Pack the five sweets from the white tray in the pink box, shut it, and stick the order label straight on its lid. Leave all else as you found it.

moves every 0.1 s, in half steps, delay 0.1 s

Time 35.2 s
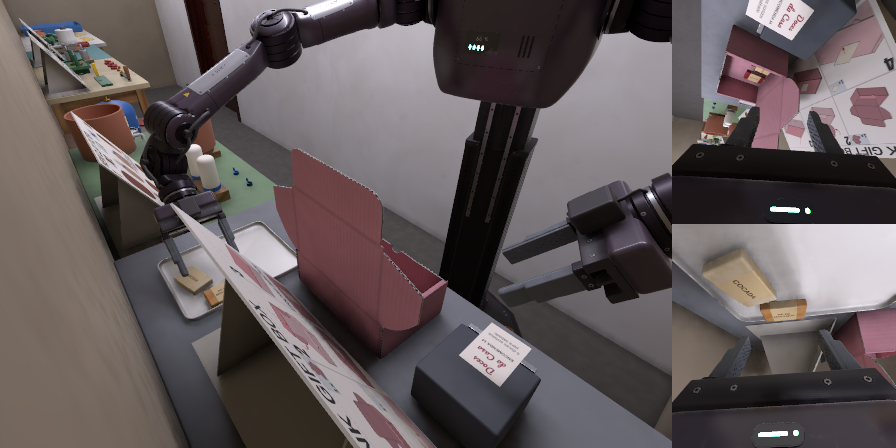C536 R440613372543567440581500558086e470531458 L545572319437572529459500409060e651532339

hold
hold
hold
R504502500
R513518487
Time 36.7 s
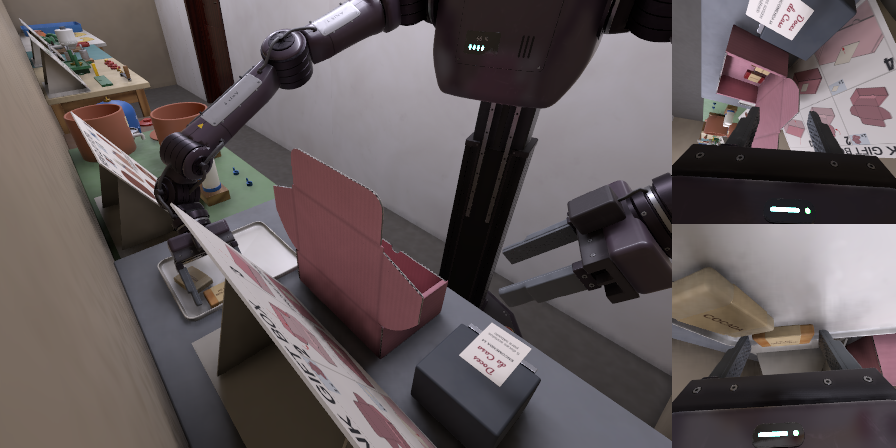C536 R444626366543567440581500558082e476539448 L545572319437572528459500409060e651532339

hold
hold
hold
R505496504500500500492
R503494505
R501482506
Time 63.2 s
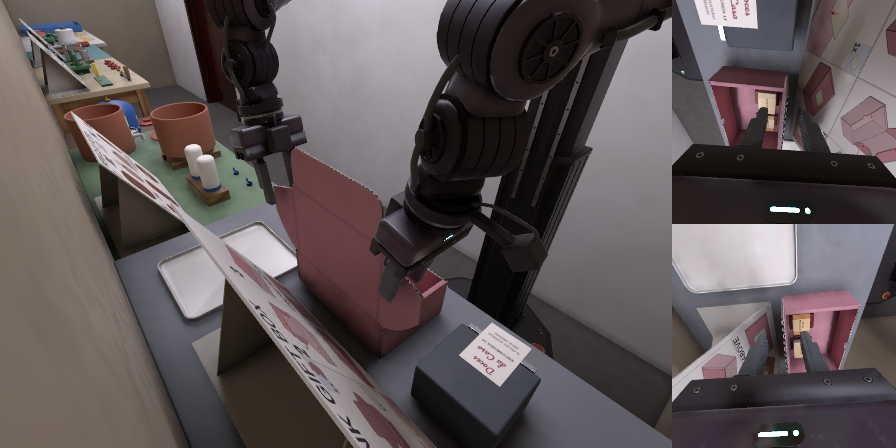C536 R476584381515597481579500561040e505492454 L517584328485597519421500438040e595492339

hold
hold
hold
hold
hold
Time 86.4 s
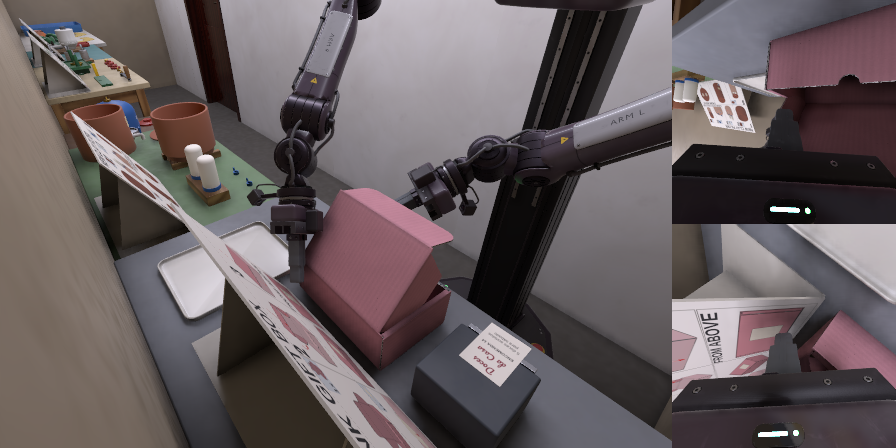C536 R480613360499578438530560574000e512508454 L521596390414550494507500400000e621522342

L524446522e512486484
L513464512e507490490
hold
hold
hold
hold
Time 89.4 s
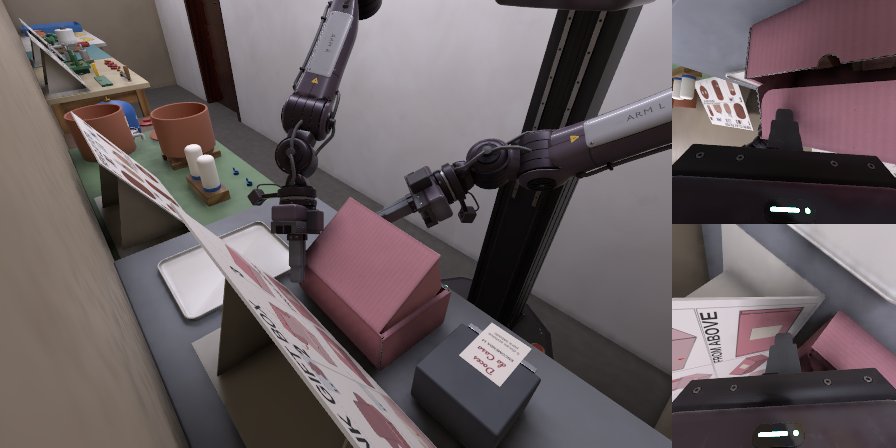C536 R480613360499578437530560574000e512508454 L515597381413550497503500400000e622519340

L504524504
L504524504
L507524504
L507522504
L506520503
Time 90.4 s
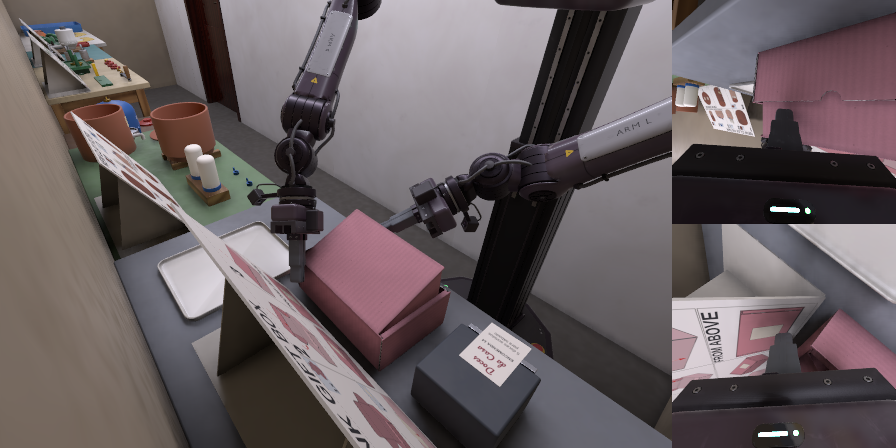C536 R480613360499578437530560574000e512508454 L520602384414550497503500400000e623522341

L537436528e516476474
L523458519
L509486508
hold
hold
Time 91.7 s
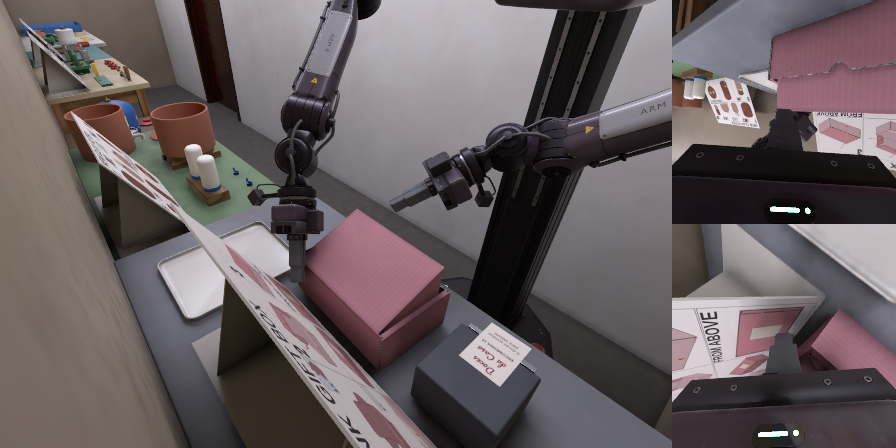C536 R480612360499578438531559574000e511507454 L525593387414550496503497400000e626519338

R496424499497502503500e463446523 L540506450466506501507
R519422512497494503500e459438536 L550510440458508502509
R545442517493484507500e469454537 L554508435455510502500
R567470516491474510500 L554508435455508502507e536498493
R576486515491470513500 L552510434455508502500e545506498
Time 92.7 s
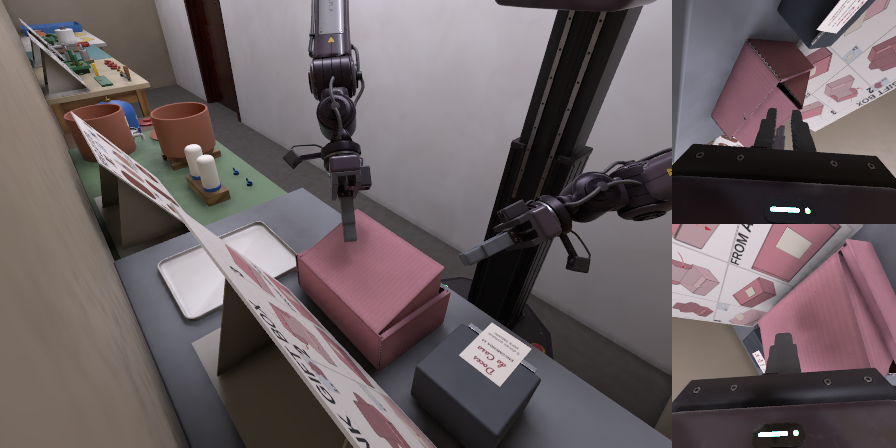C536 R506595365509570430494571570000e500493469 L551598354410536475490428432018e643517335

R530530511 L550508437455508502500e527506509
R517534511499498501500 L551508438455508502503e526510513
R509534508 L551510438455508502500e520514513
R509538508 L547516443455508502500e518524522
R506532505e513530495 L535540456459508503500e503546541
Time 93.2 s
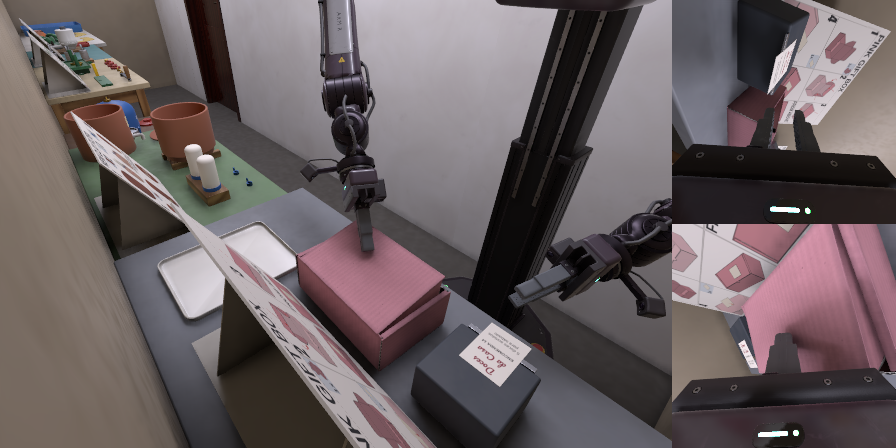C536 R512604367511569429489572568000e502500469 L566602334407520470488404474024e652520338

R503524503 L523556472466506501500e491564560
R502516504 L511538491480502501500
R499502504 L506512500494500500500
R494480503
R486462501
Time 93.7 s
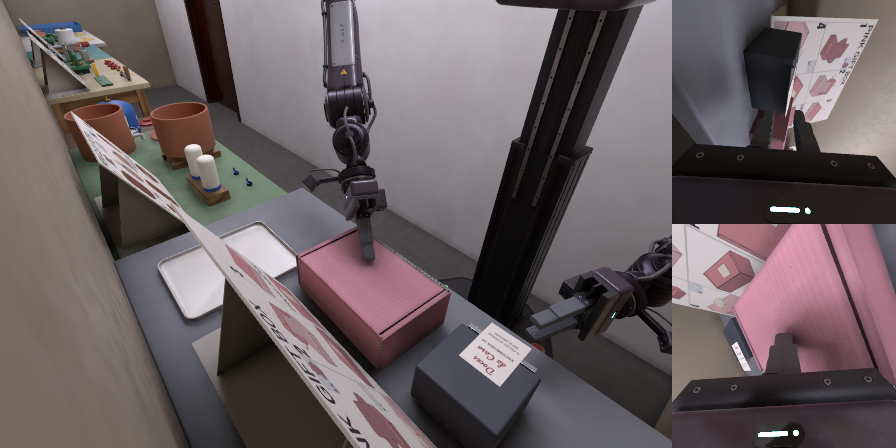C536 R512606367511569429489572568000e503502469 L569610330406514470488401490024e651529347

R462460497
R439470495499500499500
R426476495
R432480494497500500500
R459486497
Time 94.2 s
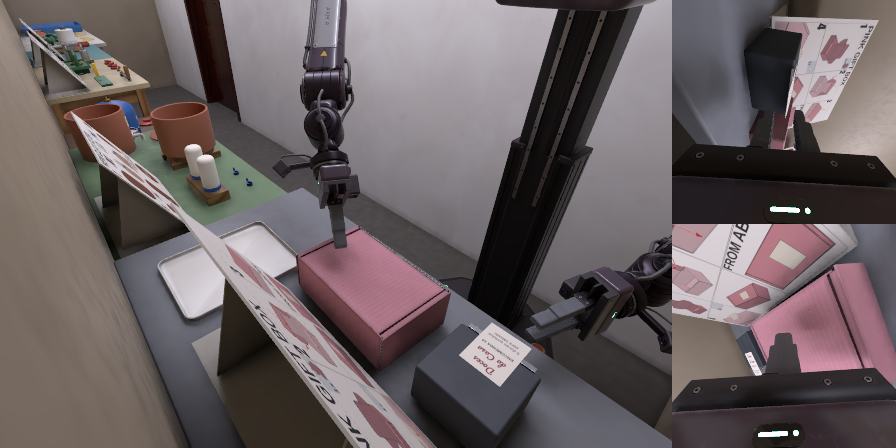C536 R498599366511569428489573568000e501498470 L569610330406514470488401490024e651529347

hold
R500496503
hold
L497500500
L474500493e494504503
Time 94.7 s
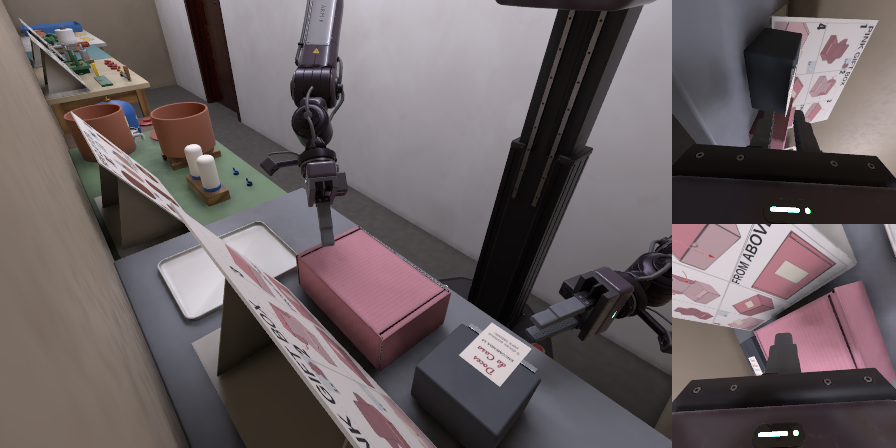C536 R494597366511568428489573567000e501497470 L569610330406514470488401490024e651529347

L450500487e485506505
L449500488
L460498490500500500476
L479496494
L492498500
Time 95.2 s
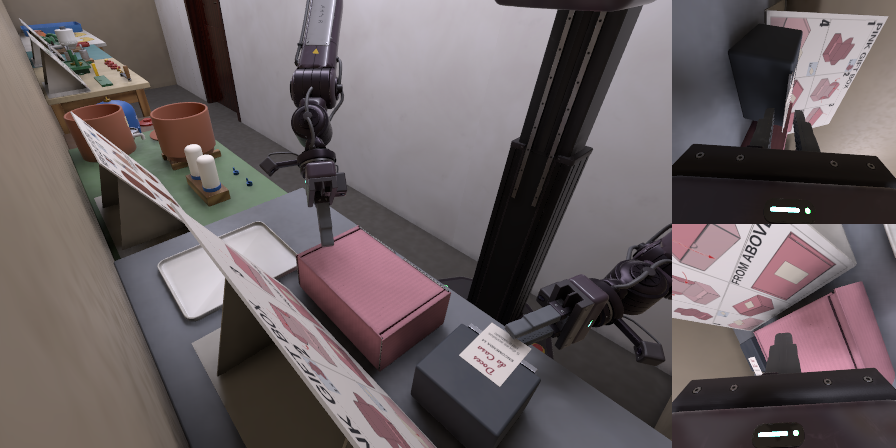C536 R494598366511568428489573567000e501497470 L558610327406514470488401490024e647531348

hold
L501498501
hold
R500500500
hold
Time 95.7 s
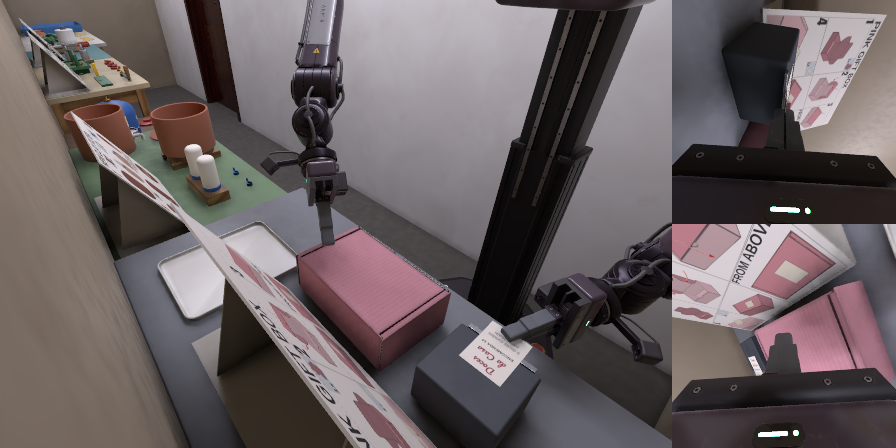C536 R494597366511568428489573567000e501497470 L557609327405513470489401491000e646531348

hold
hold
L503490503
L506472505
L505448515
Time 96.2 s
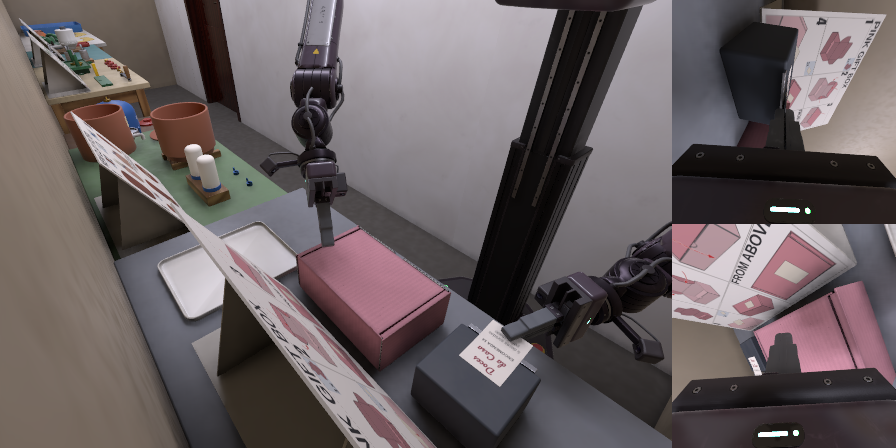C536 R494598365511568428489573567000e501497470 L557608327406514470488401490000e647530347

L497436527500502500500
L472450539500504500500
L446472550500506500500
L431484551e460510502
L430492550500504500500
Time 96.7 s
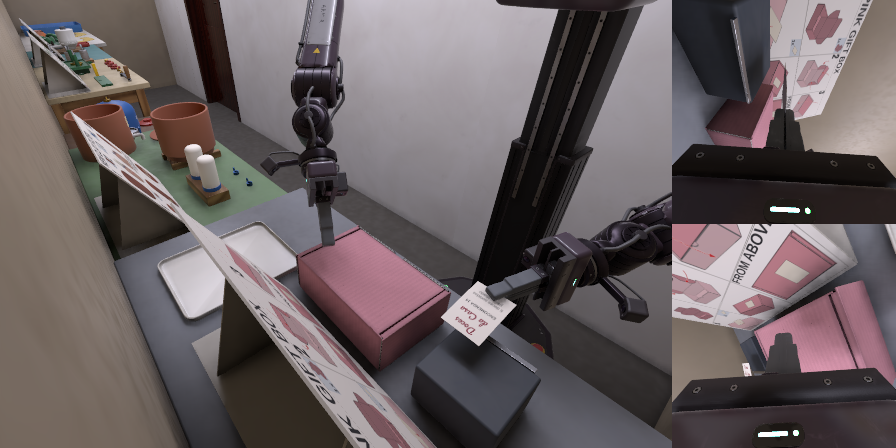C536 R494598365511568428489573567000e501497470 L548596337405515473487401490000e647523340

L433494552500504500500
L439496552500504500500
L441498555
L444502555
L446504553e452524529
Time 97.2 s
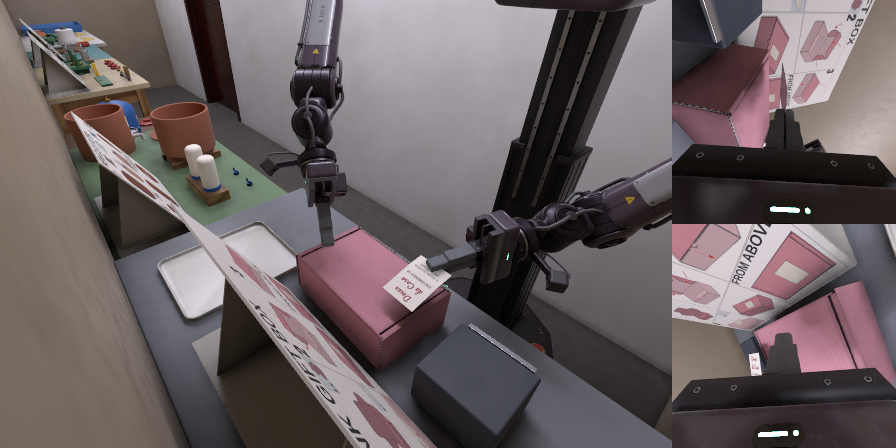C536 R494598366511568428489573567000e501497470 L532596350404515476487401491000e639527344

L444506552e450522530
L446506553e453522536
L453504549e459520536
L473502529
L493500510
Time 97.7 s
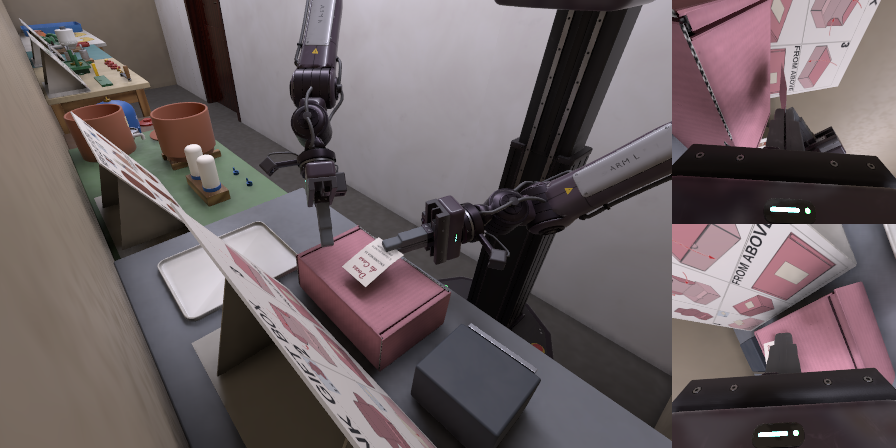C536 R494598366511568428489573567000e501497470 L517598364404515475487401491000e626534354

hold
L503498500
R504500498 L503500500
R515506487 L499510499
R529512472 L497522497499502501500
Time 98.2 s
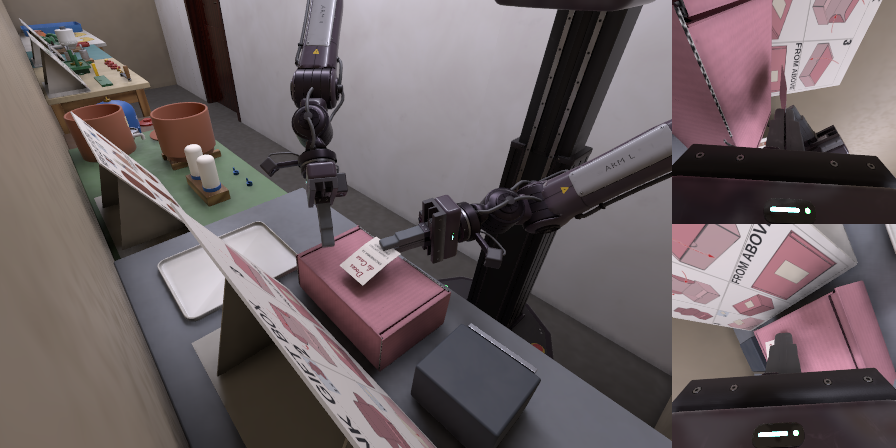C536 R495598364511568428489573567000e501498469 L516599364404515476487401491000e626534354

R534516466500502500500 L500524497
R535518467 L503520500500500500500
R527520476 L504518501
R519524485e520520469 L504518504
R510524493
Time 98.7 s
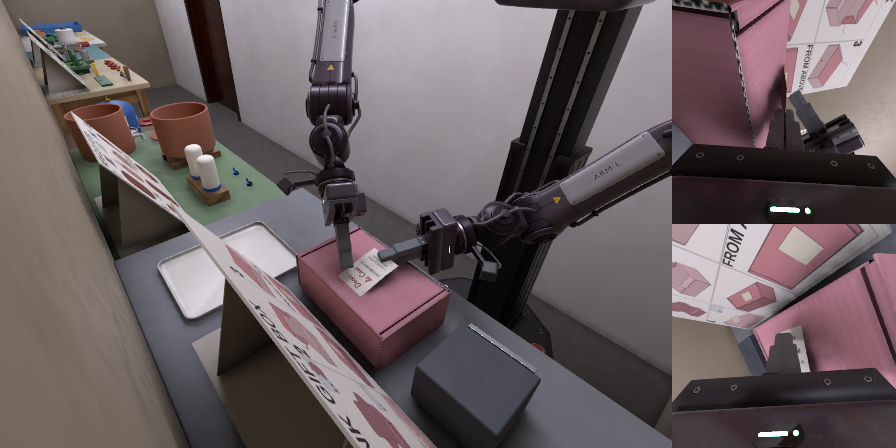C536 R502604357511568428490573567000e505503463 L516605364404514476487401491000e625537359

R508522497 L503502503500500500512
R506512500 L501496501
L501492501
hold
R501502501
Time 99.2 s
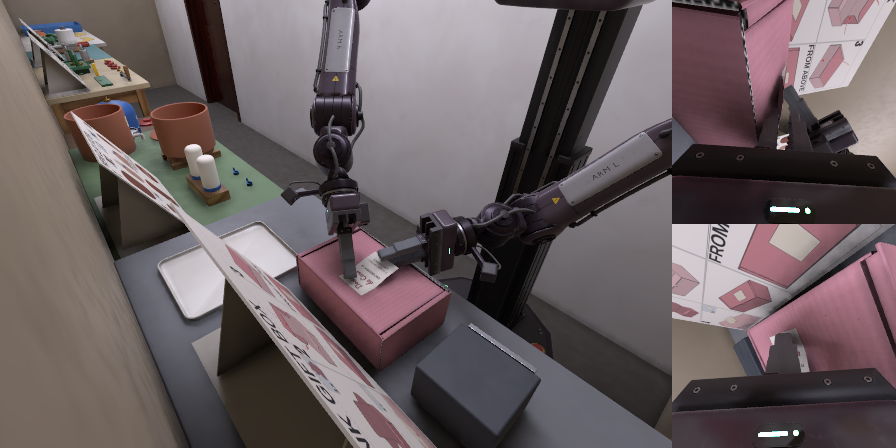C536 R503607356511568428490573567000e508506460 L517605364404514476487401491013e625537359

L501498501
hold
hold
hold
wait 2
L501498499
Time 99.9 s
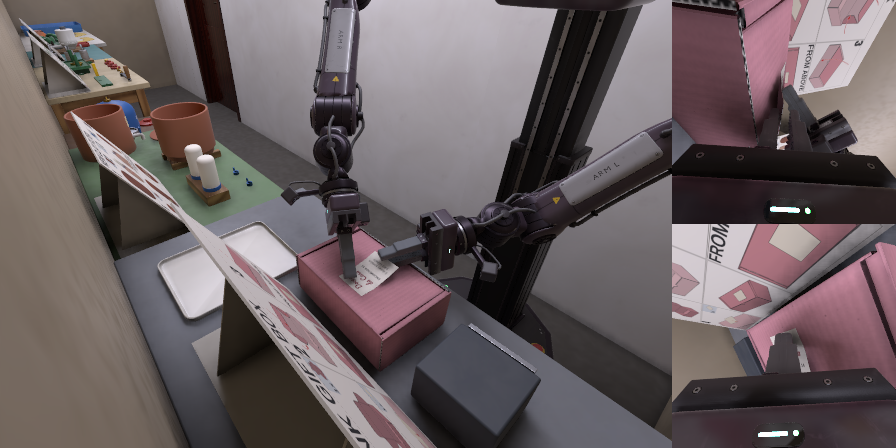C536 R503607356511568427490573567000e508506460 L517605364404514476487401491013e625537359

hold
hold
hold
L530498509
L557498517
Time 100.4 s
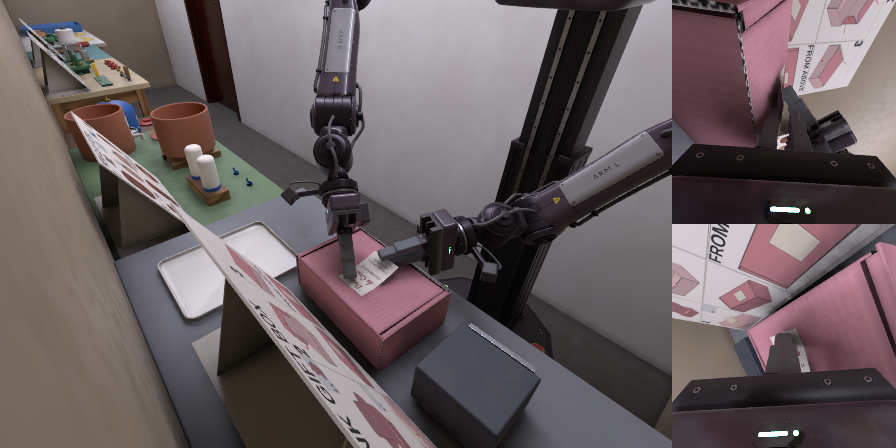C536 R503607356511568427490573567000e508506460 L519604364404514476487401491013e626537359

L562502530
L551506536500500500495e517508508
L535522532e504514522
L519536523500500500488e494520536
L506542514
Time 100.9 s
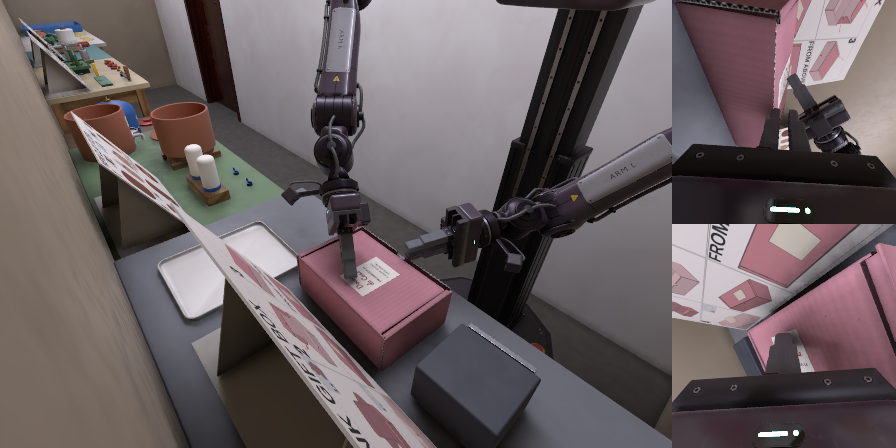C536 R504607356511568427490573567000e508506459 L530606370404512475490401492009e631539362

R501502501 L497544506
R513504509 L496534504
R528504520
R532504527
R532504527
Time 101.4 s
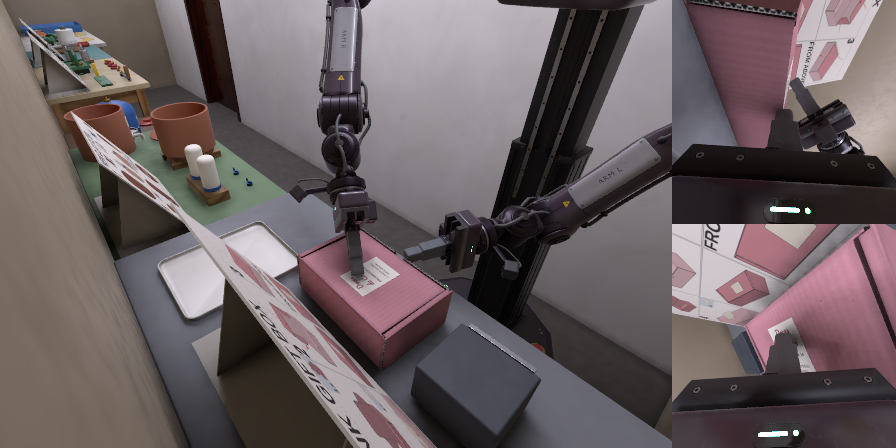C536 R508607359510568427489573567000e507506462 L529608370404509474493401493000e629541366

R532504527
R532504527
R534504525
R529502521
R510488501
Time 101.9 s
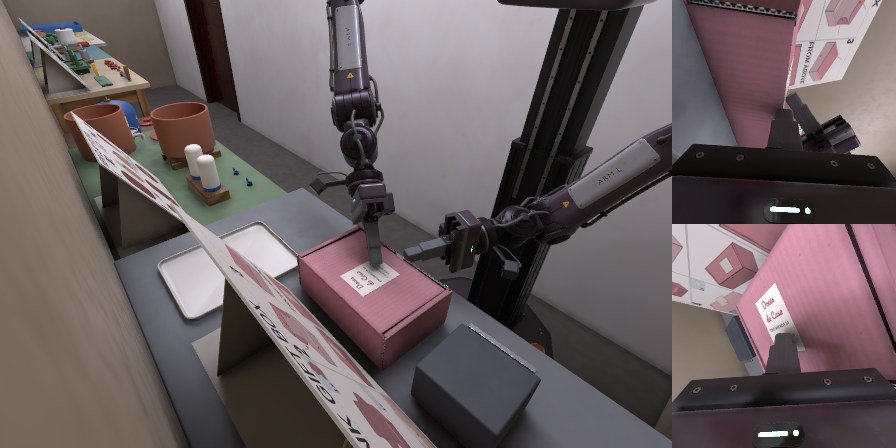C536 R517608365510568427489573567000e505505468 L529608370404509474493401493000e629541366

R485476472e496482480
R458476442e507488457
R448492433e520504448
R461510448e528516452
R483520474
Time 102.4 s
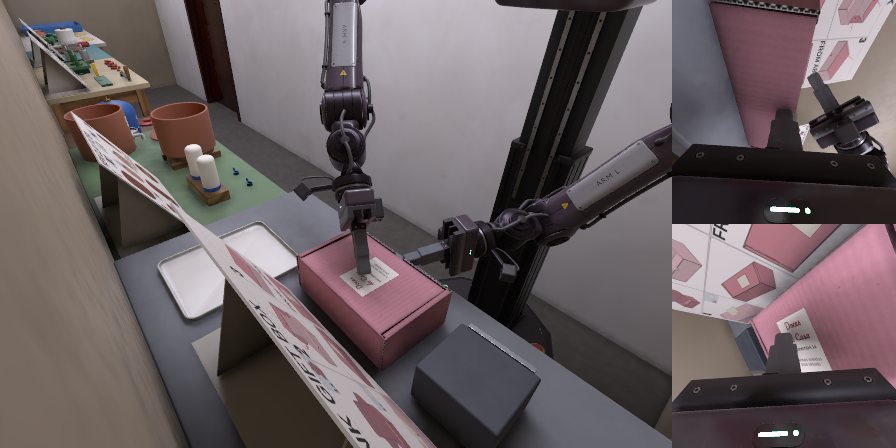C536 R507606352511568428490573568000e508505458 L528613371404514476488401491000e629541366

R509514502
R528502523
R537504528
R535504527
R535504527501500499500
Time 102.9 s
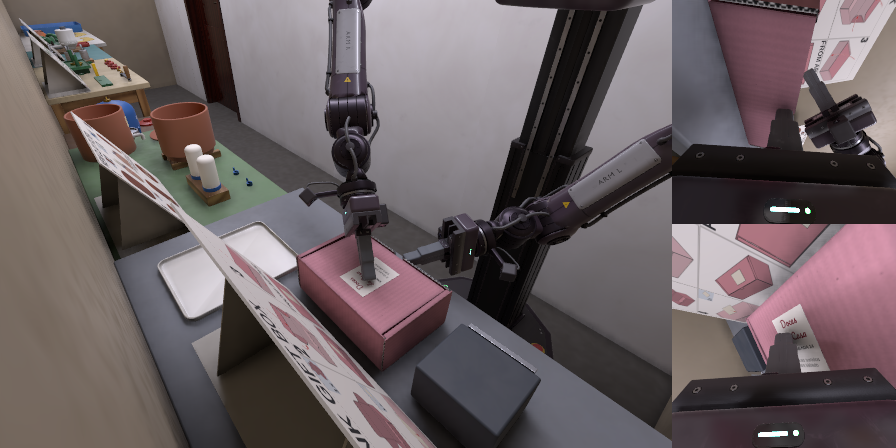C536 R513607356510568427490573567000e508506460 L529612371404514476487401491000e629541365

R537504528
R537506528
R535502527501498499510
R524482522501498499506
R506458517501500499521e479466514 L503498500500500500510
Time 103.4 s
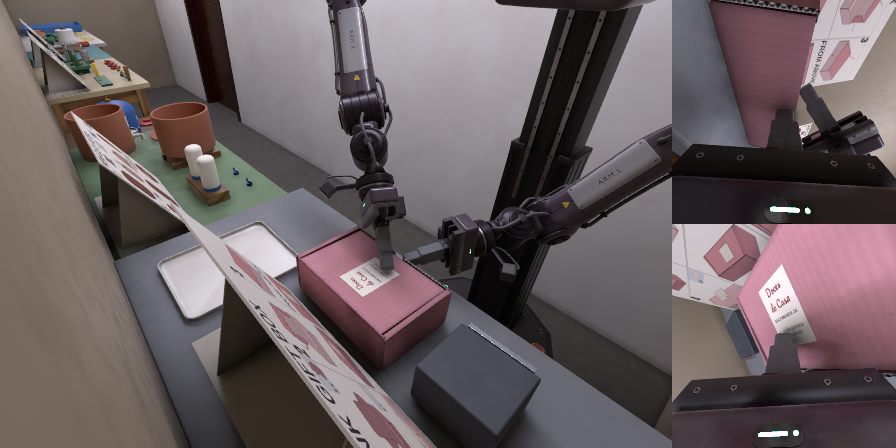C536 R521606362511568428490573567000e505505466 L529612371404514476487401491000e629541365

R486444528e473456529 L519494509500500500506
R479444546500500500540e471456549 L537484515500500500521
R477444558e474456558 L548466501
R477444560500498500540 L550450478499500501540
R477446558 L548442463
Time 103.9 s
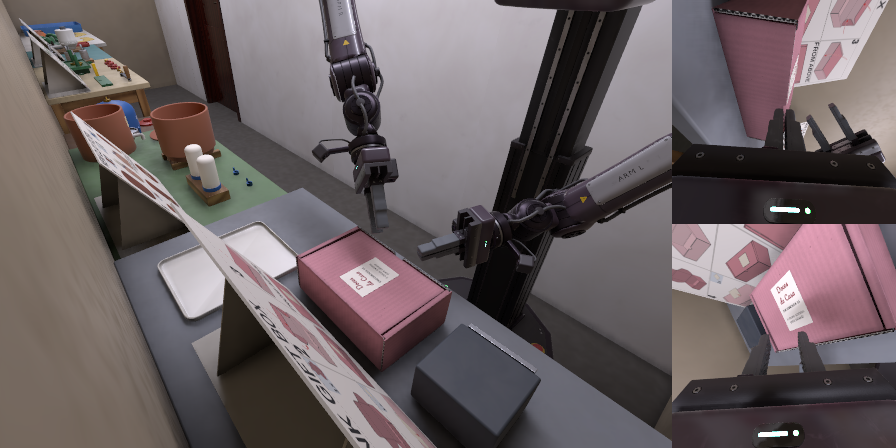C536 R515591375511568428490573567049e498492480 L538605370404515476487401491003e637537356

R478452553e493474572 L546442458500500500540
R487470532e499492551 L545440457500500500540
R496490510 L544446461501502501528
L527466476
L508488491499500501500
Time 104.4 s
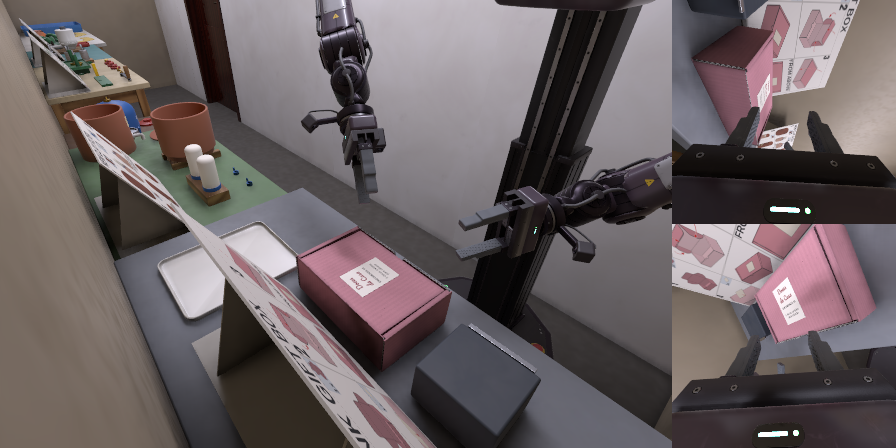C536 R512584382511568428490573568060e497489491 L549592360404515476487401490060e647526343

hold
hold
hold
hold
L503500503
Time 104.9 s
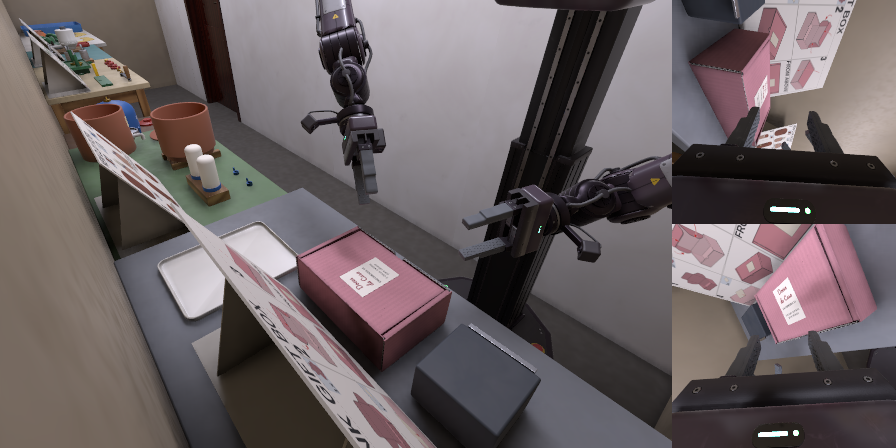C536 R512585382511568428490573568060e497489490 L549591360404515476487401491060e647525342

hold
hold
hold
hold
hold
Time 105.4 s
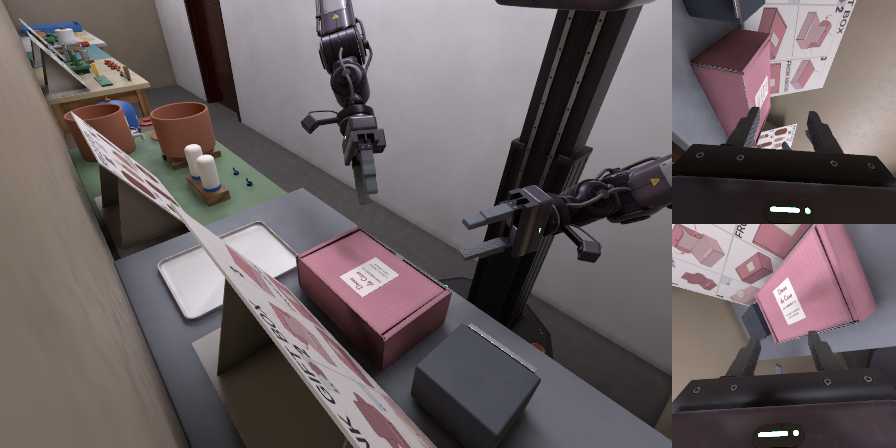C536 R512585382511568428490573568060e497489490 L549591360404515476487401491060e647525342

hold
hold
hold
hold
hold
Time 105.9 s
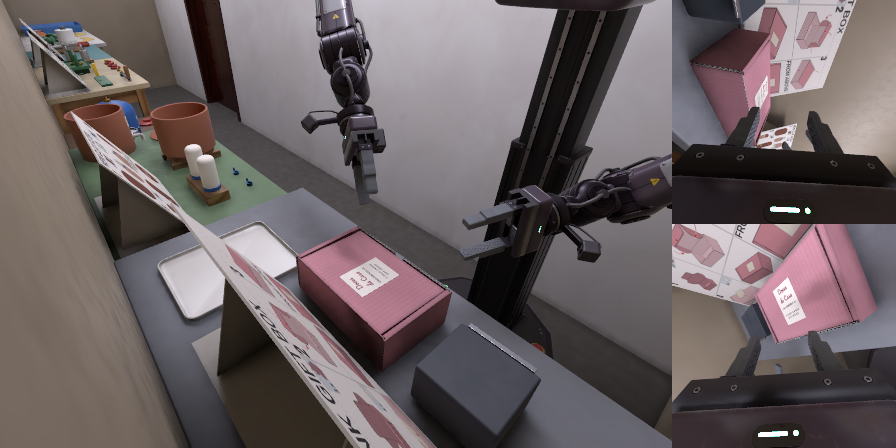C536 R512585382511568428490573568060e497489490 L549591360404515476487401491060e647525342

done
